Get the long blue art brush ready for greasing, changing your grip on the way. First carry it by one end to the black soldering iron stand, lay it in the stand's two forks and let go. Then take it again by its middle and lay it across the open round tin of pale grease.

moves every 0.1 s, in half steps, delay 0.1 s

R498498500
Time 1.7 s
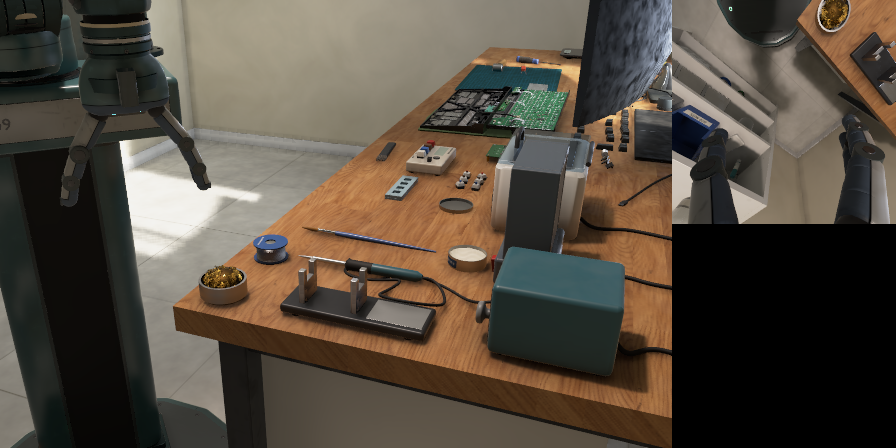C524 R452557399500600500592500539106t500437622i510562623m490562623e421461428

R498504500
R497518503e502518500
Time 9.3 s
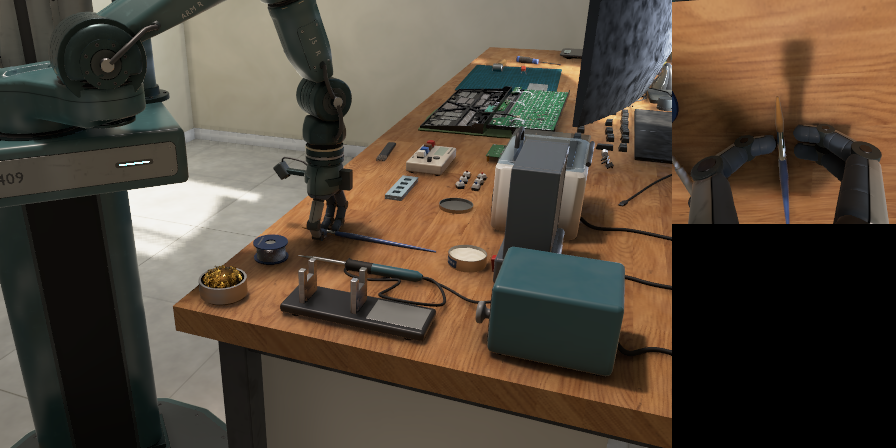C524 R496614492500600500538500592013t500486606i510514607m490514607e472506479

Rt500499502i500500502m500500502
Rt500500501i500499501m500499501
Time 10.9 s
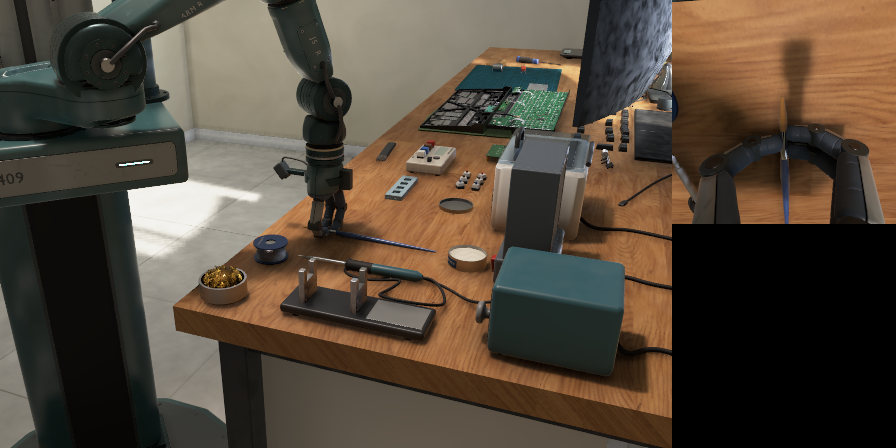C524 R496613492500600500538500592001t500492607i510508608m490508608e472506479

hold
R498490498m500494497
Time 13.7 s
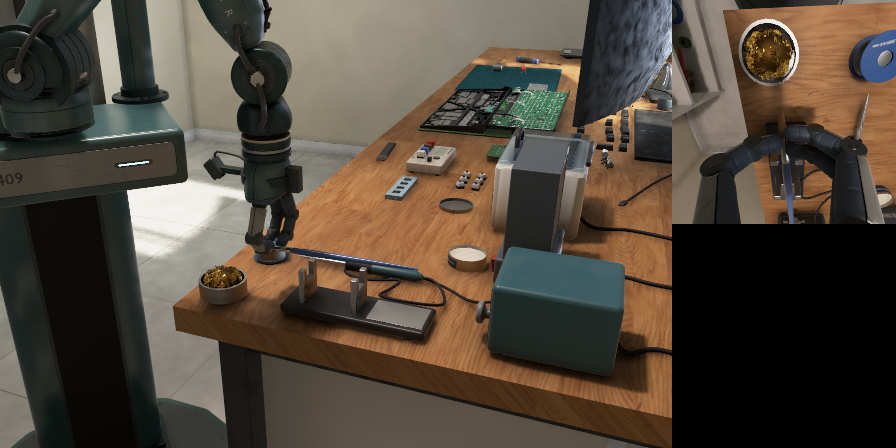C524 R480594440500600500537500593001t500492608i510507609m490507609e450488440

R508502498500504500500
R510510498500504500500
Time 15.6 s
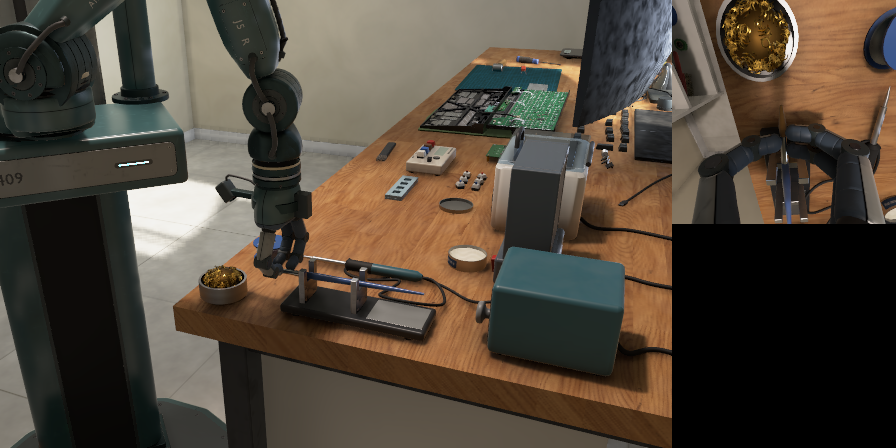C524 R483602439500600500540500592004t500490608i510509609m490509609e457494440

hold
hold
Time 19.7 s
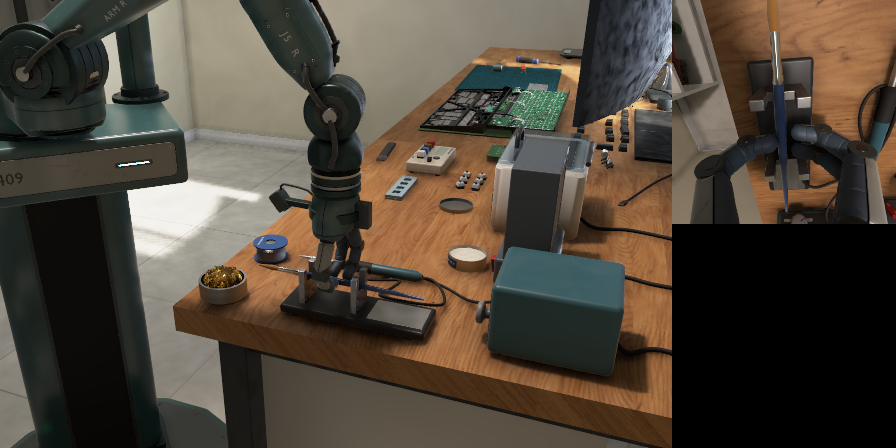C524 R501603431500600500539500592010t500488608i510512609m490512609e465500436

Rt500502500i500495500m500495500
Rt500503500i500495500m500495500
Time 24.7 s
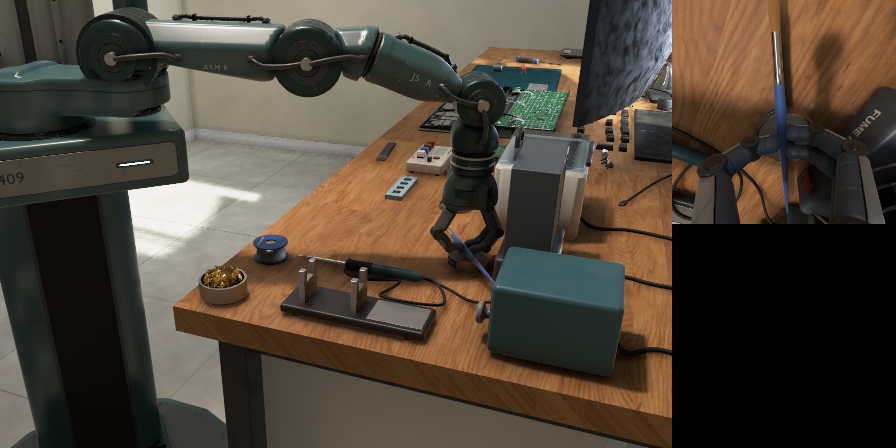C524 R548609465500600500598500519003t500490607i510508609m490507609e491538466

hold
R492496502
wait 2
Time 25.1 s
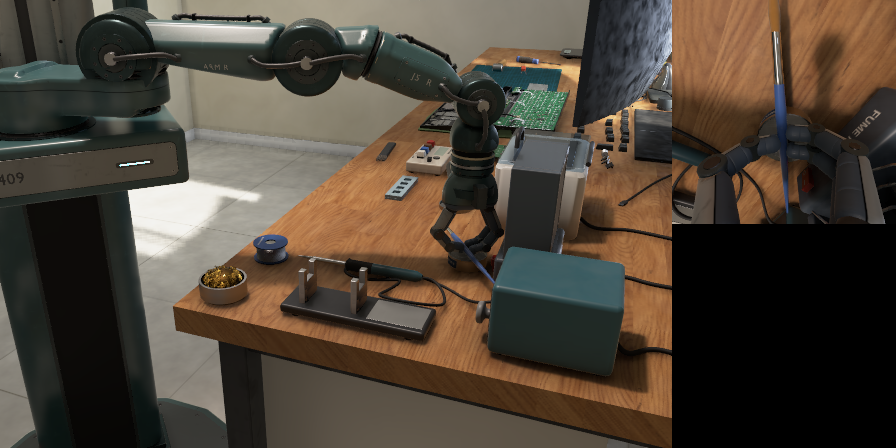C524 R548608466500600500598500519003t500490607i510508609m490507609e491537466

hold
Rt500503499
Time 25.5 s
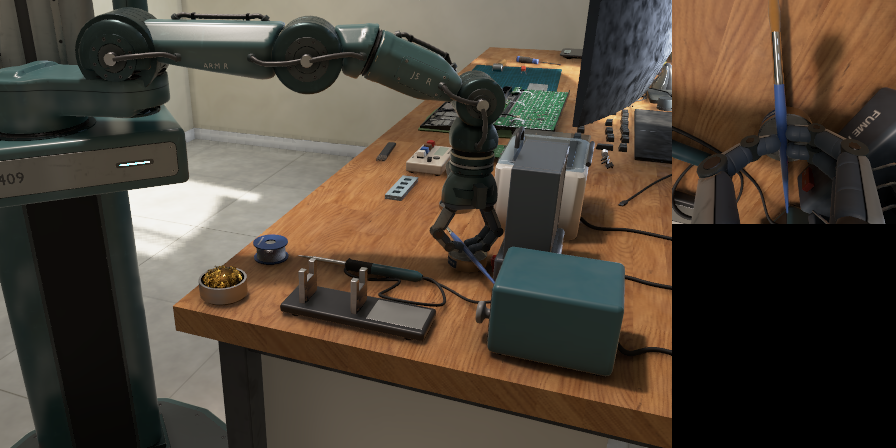C524 R548608466500600500598500519003t500490608i510508609m490508609e491537466

Rt500498500i500502500m500502500
Rt500497500i500504500m500504500
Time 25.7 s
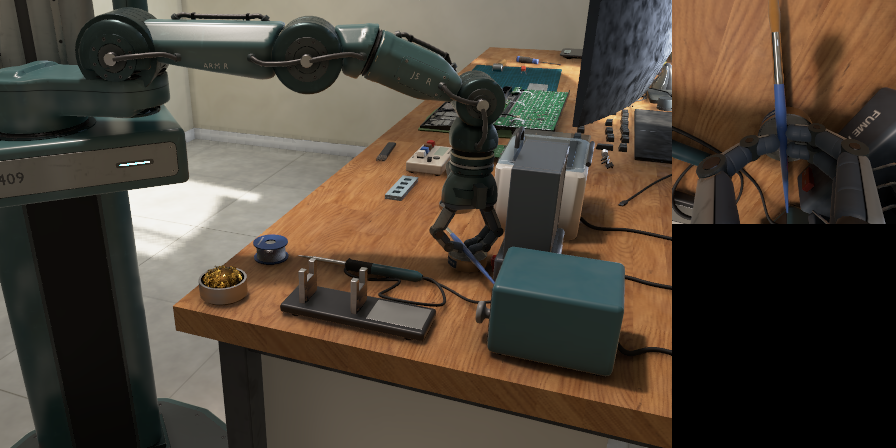C524 R548608466500600500598500519005t500489608i510509609m490508609e491537466

Rt500496500i500505500m500505500
Rm500505500
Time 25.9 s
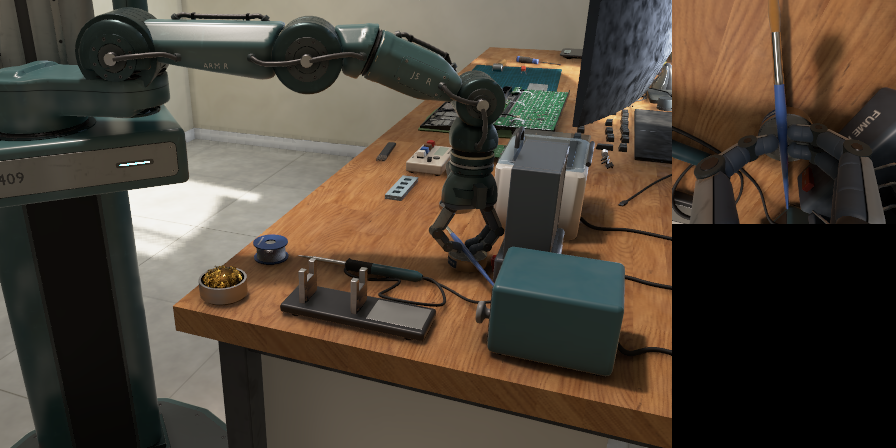C524 R548608466500600500598500519010t500487608i510511609m490511609e491537466

Ri500503500
hold
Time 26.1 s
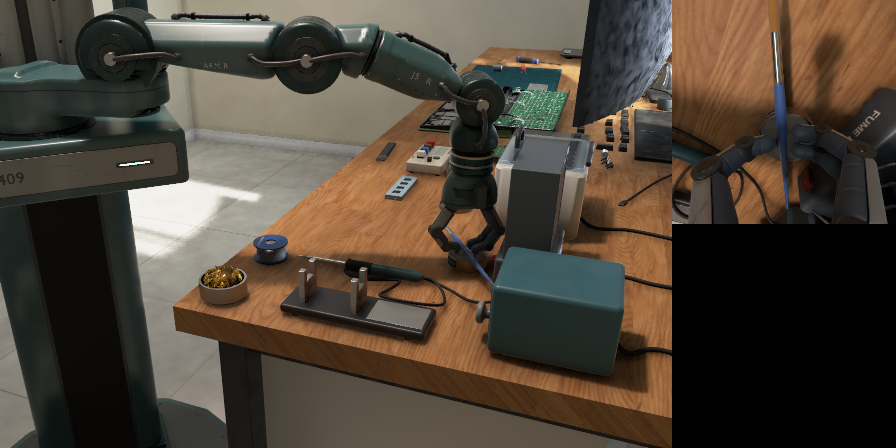C524 R548608466500600500598500519013t500485608i510513609m490513609e491537466

Ri500501500
hold
R494490499
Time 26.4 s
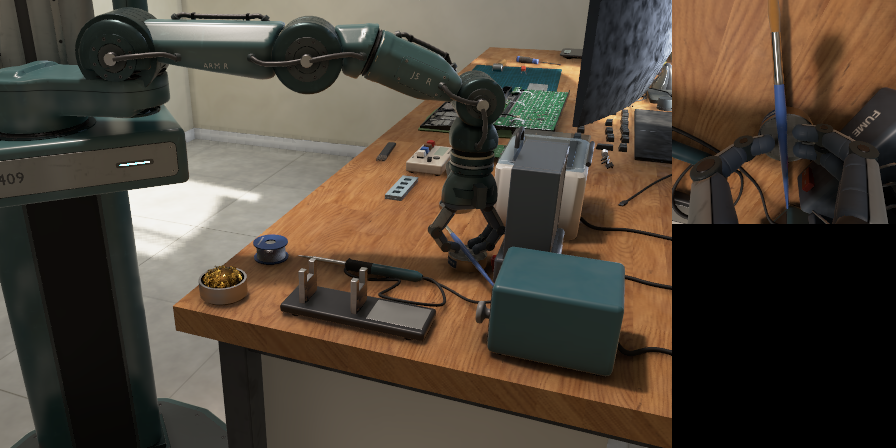C524 R548608466500600500598500519015t500485608i510514609m490514609e491537466

R494480499
R492464502
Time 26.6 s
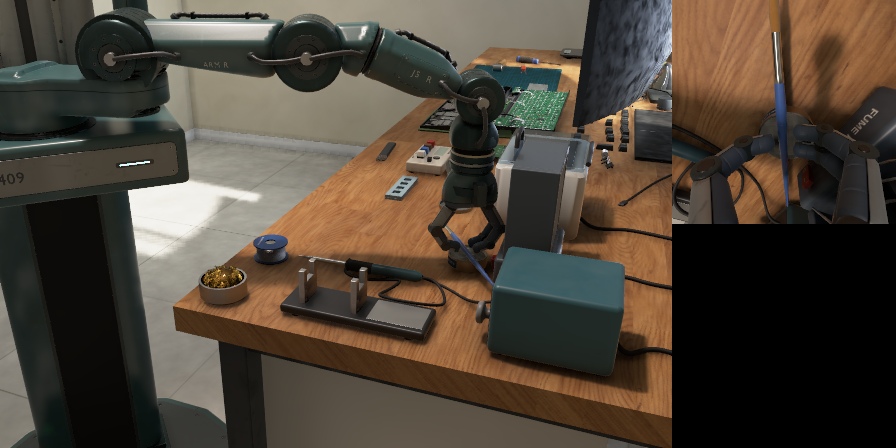C524 R548607465500600500598500519015t500485608i510514609m490514609e491536466

R487450505t500496500i500504500m500504500
R475434508t500488501i500512500m500512500
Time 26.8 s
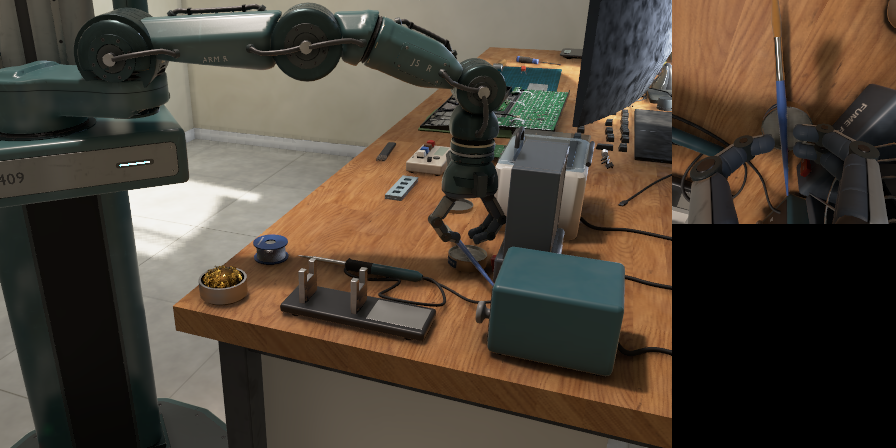C524 R547603466500600500598500519015t500484608i510514609m490514609e491532466

R466426512t500488501i500512500m500512500
R462430512
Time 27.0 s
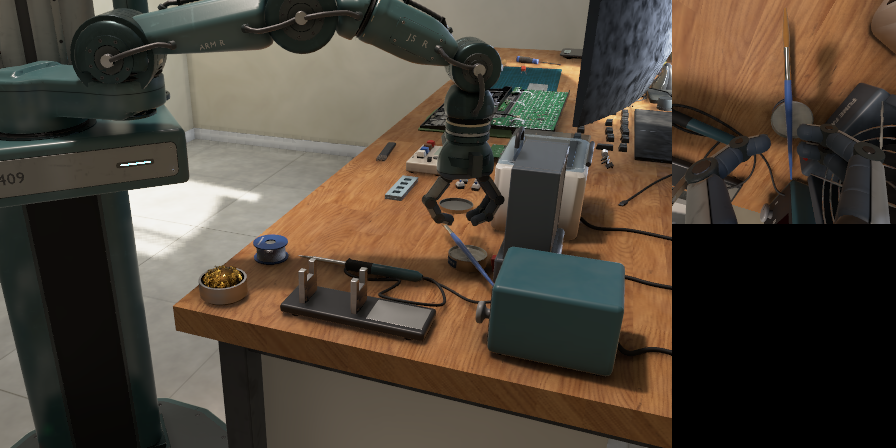C524 R545595467500600500598500519027t500478609i510520609m490520609e489524465

R464442514
R472458510
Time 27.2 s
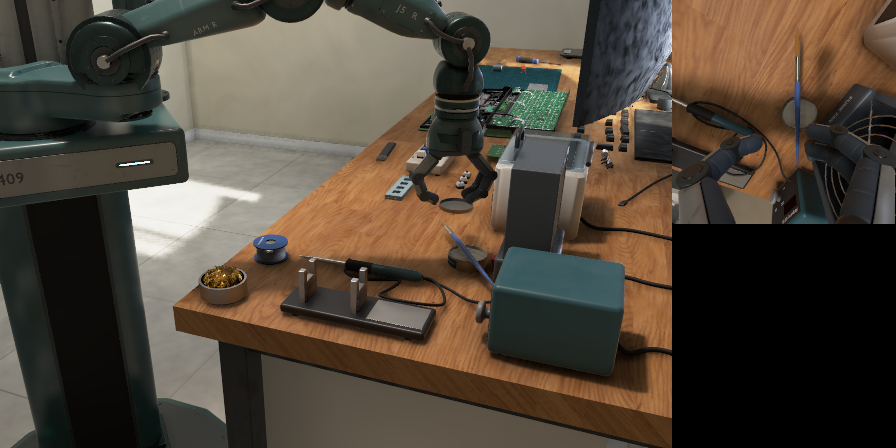C524 R541588468501600500598499519038t500473609i510526609m490526609e486515464

R481474506
R491488504t500500499
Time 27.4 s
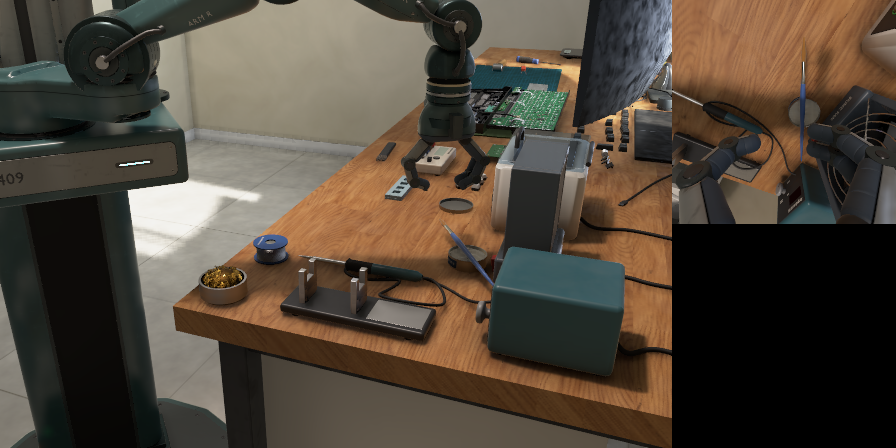C524 R538584469500600500598500519040t500472609i510527609m490527609e483508465

hold
hold
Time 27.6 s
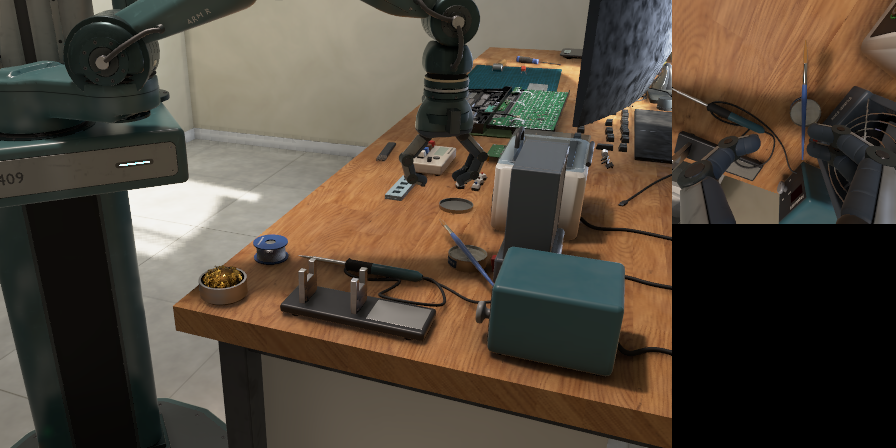C524 R538583469500600500598500519040t500472608i510527609m490527609e482508465

hold
R496498499
hold
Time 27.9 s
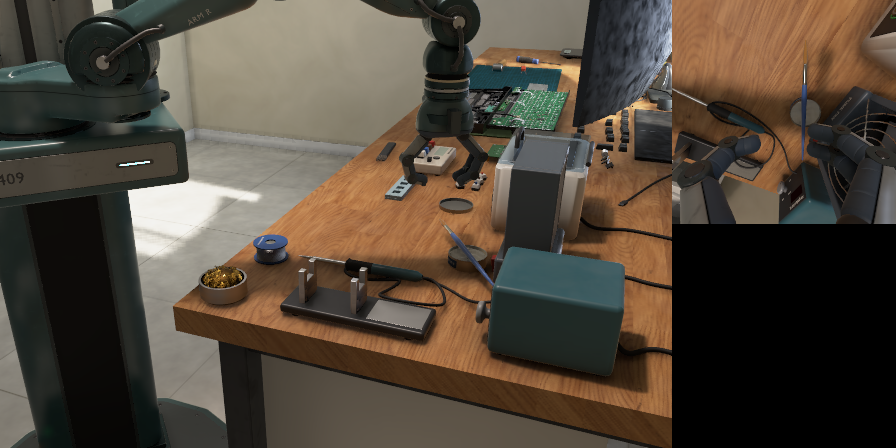C524 R538583469500600500598500519040t500472608i510527609m490527609e483508465

hold
hold
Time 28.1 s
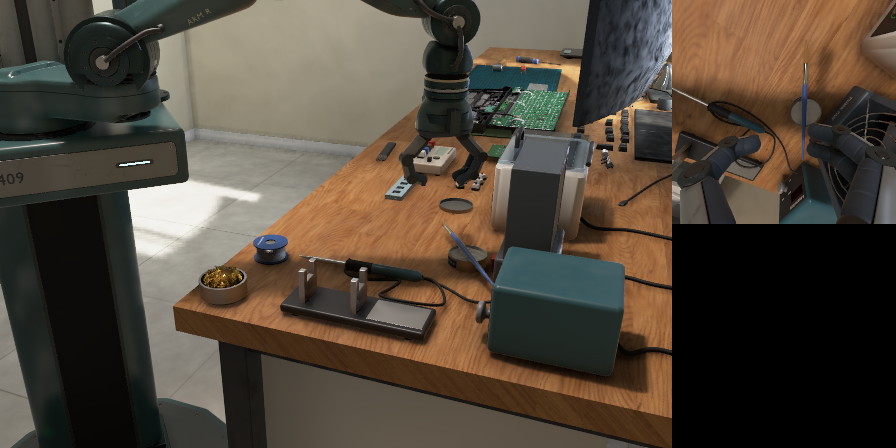C524 R538583469500600500598500519040t500472608i510527609m490527609e483508465

hold
hold
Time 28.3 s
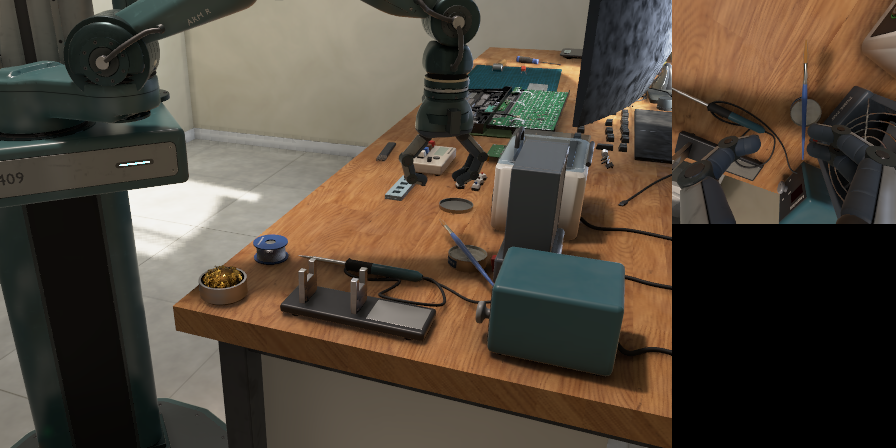C524 R538583469500600500598500519040t500472608i510527609m490527609e483508465

hold
hold
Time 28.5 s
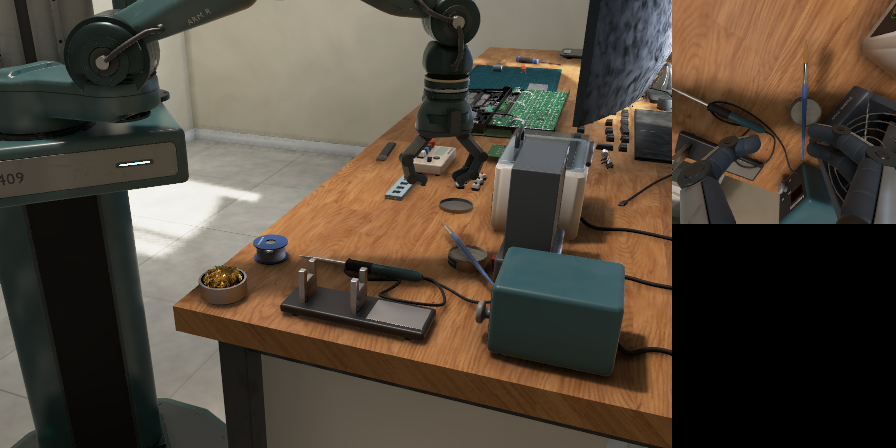C524 R538583469500600500598500519040t500472608i510527609m490527609e483508465

hold
hold
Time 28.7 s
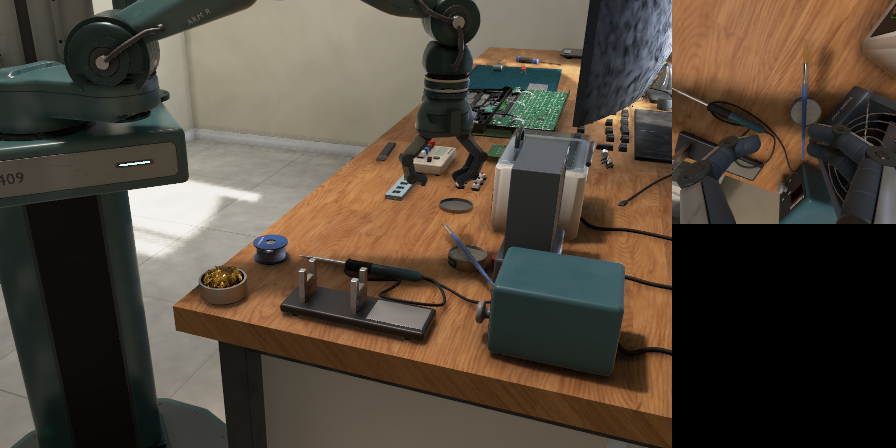C524 R538583469500600500598500519040t500472608i510527609m490527609e483508465

done
